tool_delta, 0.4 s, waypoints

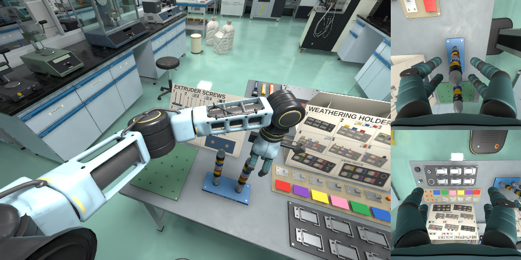R 501 254 72, 0 100 0, -95 0 32, 112, tips 19 -66 131, 19 66 131, -19 66 131, -19 -66 131. L 199 449 286, 0 100 -1, -40 -1 -92, 51, tips 19 33 131, 19 -34 131, -19 -33 131, -19 33 131. Base. Head 19 46. Camera 686, 0 72 70, 100 0 0

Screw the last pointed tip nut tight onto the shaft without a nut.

R500500500500500500500 L491484500500501380501t500501500i500500500m500499500r500500500 B500500500
